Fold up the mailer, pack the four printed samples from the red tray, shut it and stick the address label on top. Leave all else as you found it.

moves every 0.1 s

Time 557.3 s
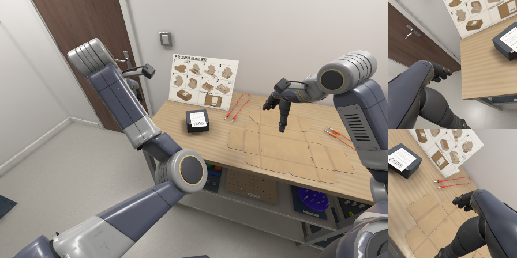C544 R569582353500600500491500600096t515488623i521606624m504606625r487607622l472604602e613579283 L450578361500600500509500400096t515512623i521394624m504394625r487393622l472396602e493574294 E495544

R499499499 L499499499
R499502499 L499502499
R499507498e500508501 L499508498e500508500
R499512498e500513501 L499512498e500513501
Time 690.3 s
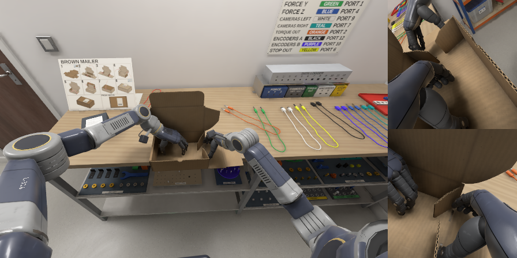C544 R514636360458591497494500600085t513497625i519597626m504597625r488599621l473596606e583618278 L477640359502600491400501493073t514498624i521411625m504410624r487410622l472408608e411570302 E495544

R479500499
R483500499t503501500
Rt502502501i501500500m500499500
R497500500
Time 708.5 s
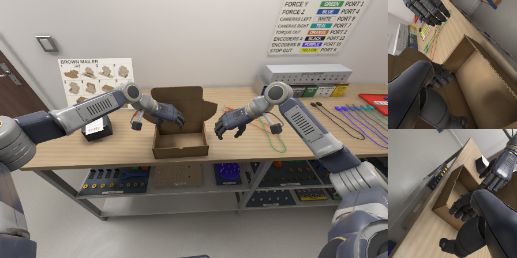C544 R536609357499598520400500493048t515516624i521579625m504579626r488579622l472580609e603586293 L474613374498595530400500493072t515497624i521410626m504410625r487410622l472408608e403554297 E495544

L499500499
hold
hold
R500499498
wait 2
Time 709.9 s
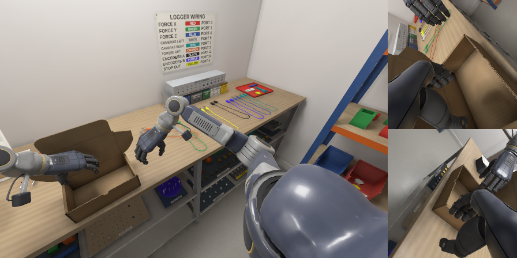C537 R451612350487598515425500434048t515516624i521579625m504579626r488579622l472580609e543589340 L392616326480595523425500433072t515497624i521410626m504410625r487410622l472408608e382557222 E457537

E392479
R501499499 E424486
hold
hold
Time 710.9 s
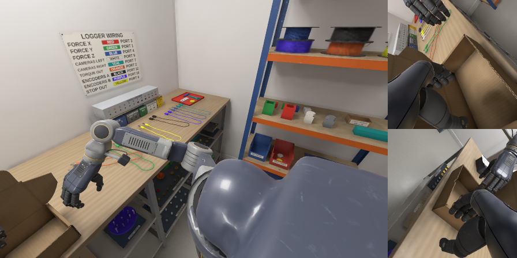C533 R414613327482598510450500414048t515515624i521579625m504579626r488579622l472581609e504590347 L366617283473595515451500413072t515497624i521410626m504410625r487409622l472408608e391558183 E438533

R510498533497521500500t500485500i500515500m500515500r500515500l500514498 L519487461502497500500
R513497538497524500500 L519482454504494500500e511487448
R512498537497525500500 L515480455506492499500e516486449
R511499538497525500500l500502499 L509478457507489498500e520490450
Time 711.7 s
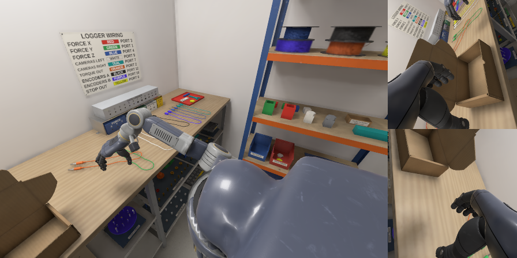C533 R423612360491599511406495467078t515500624i521593625m504593626r487594622l472594607e520592348 L373598249471592526482521404079t515501624i521406626m504406625r487406622l473406607e409548139 E438533

R511498539498525500500l501498501 L497470461512481498500
R511498538498524500500e508494502 L496471461512481497500
R511498539498524500500l500501500 L496470461512481497500
R511499539498524500500 L496470461512481497500
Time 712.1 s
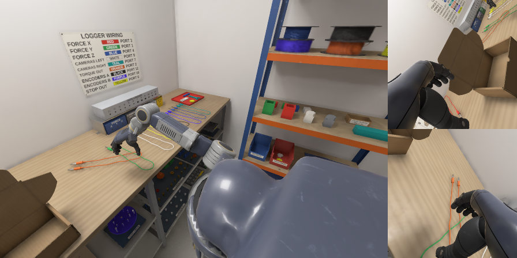C533 R428611378495599509400494504078t515500624i521593625m504593626r487594622l473593608e524590348 L371584232465588533511539409079t515501624i521406626m504406625r487406622l473406607e428546124 E438533

R511498539498524500500 L497470462512481497500
R512498539497524500500 L497471462512481498500
R511498538498524500500e498490504 L497472463511482498500e540504486
R509498531499520500500e497490504 L497476469510485498500e531508490
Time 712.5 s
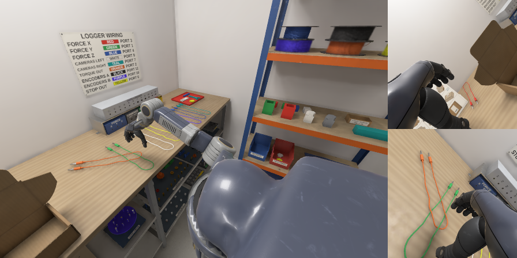C533 R433611397498600506410495544078t515500624i521593625m504593626r487594622l473594607e523587350 L368569214457582538540555427079t515501624i521406626m504406625r487406622l473406607e447546115 E438533

R507499524499515500500e496492503 L498481475508488498500e524503494
R505499521499513500500 L499483479507490498500e516513495
R507499525498516500500 L499481476507489498500e506546493
R510498532498520500500 L497476468510484498500
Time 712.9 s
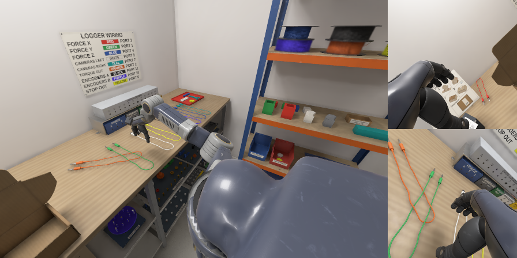C533 R436610408499600503424497564078t515500624i521593625m504593626r487594622l473594607e521583351 L367561203453578540553562442079t515501624i521406626m504406625r487406622l473406607e455556112 E438533

R511497536498523500500 L496477468510484498500e497553501
R511498538498524500500 L499488483505492499500
R509499531498520500500
R505500516499510500500
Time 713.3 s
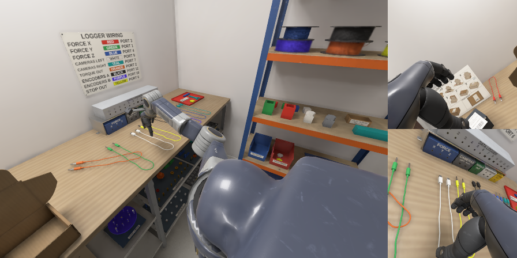C533 R440610423500600499447500585078t515500624i521593625m504593626r487594622l473594607e514578353 L366556197449576540560565453079t515501624i521406626m504406625r487406622l473406607e455570113 E438533

L501500500
R501498499
hold
hold
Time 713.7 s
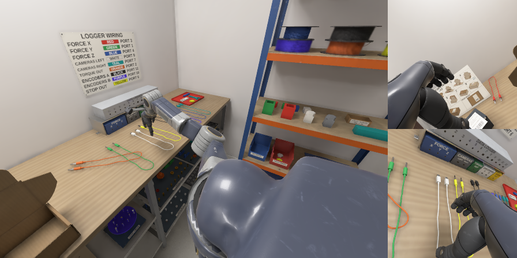C533 R440610423500600500447500585078t515500624i521593625m504593626r487594622l473594607e513578353 L366556197449576540560565453079t515501624i521406626m504406625r487406622l473406607e455570113 E438533

hold
R499500500
hold
hold
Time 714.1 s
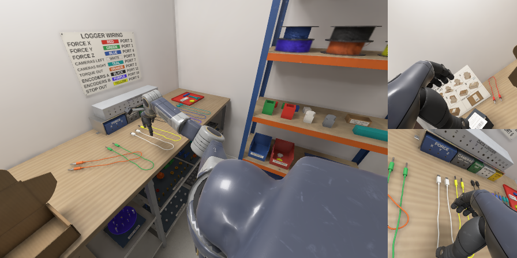C533 R440610423500600500447500585078t515500624i521593625m504593626r487594622l473594607e513577353 L366556197449576540560565453079t515501624i521406626m504406625r487406622l473406607e455570113 E438533

hold
B500499500
B501496500
B502490500
B504484500
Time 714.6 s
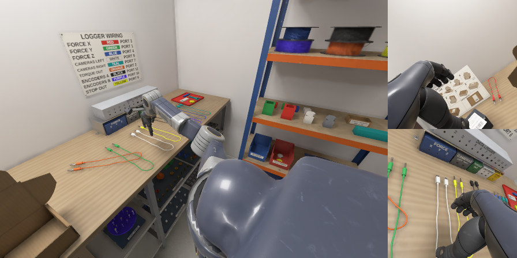C533 R440610423500600500447500585078t515500624i521593625m504593626r487594622l473594607e513578354 L366557197449576540560565453079t515501624i521406626m504406625r487406622l473406607e455570114 E438533

B505478499
B506473499
B507468499
B509463499
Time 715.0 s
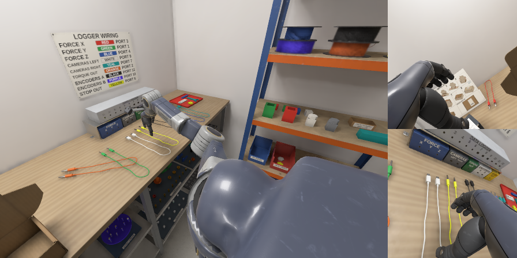C533 R440610423500600500447500585078t515500624i521593625m504593626r487594622l473594607e514578355 L366557197449576540560565453079t515501624i521406626m504406625r487406622l473406607e455570115 E438533

L502499500 B510458498
B511454498
B511450498
B512446498
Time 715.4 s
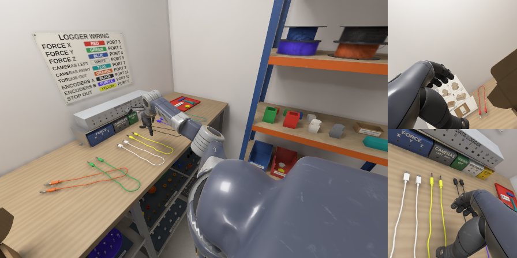C533 R440610423500600500447500585078t515500624i521593625m504593626r487594622l473594607e513578353 L366557197449576540560565453079t515501624i521406626m504406625r487406622l473406607e455570113 E438533

B513442498
B514439497
B515437497
B515435497
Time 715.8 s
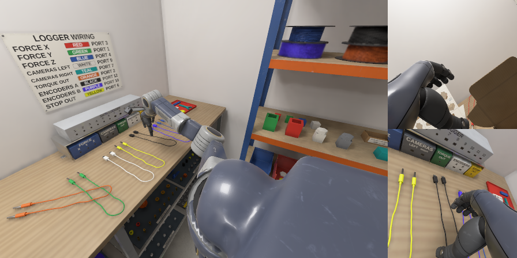C533 R440610423500600500447500585078t515500624i521593625m504593626r487594622l473594607e514578357 L366556197449576540560565453079t515501624i521406626m504406625r487406622l473406607e456570117 E438533

B515433498
B516431498
B516431497
B516431497
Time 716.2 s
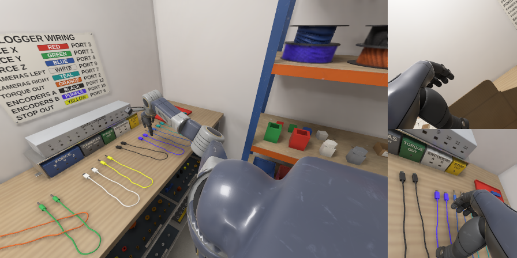C533 R440610423500600500447500585078t515500624i521593625m504593626r487594622l473594607e514578357 L366556197449576540560565453079t515501624i521406626m504406625r487406622l473406607e456570117 E438533

B516431497
B515431497
B515432497
B515433498
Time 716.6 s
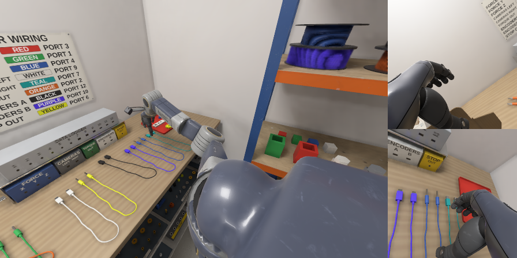C533 R440610423500600500447500585078t515500624i521593625m504593626r487594622l473594607e514577356 L366556197449576540560564453079t515501624i521406626m504406625r487406622l473406607e456570116 E438533

B515435498
B514438498
B514441497
B513444497
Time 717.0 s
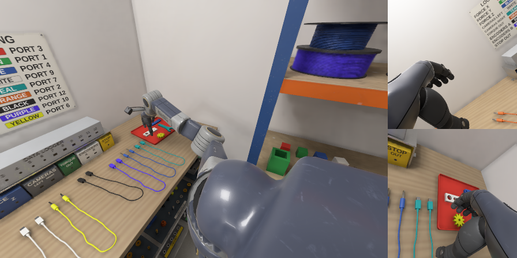C533 R440610423500600500447500585078t515500624i521593625m504593626r487594622l473594607e513577352 L366556197449576540560565453079t515501624i521406626m504406625r487406622l473406607e455570112 E438533

B512448498
B511452499
B510456498
B509460498
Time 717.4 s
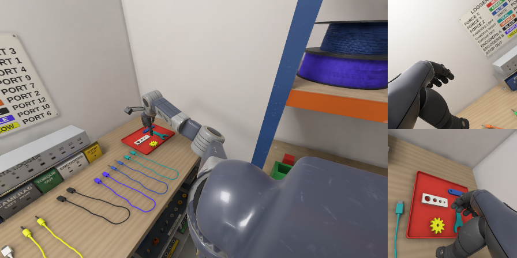C533 R440610423500600500447500585078t515500624i521593625m504593626r487594622l473594607e513577352 L366556197449576540560564453079t515501624i521406626m504406625r487406622l473406607e455570112 E438533

B508465499
B507470499
B506475499
B504481499
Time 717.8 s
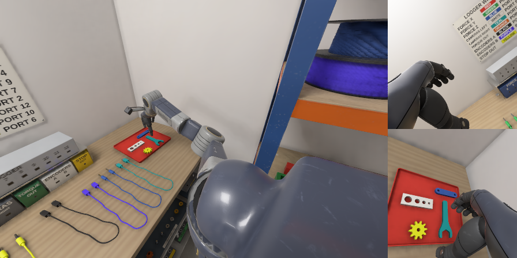C533 R440610423500600500447500585078t515500624i521593625m504593626r487594622l473594607e513577353 L366556197449576540560564453079t515501624i521406626m504406625r487406622l473406607e455570113 E438533

B503487499
B502492500
hold
hold
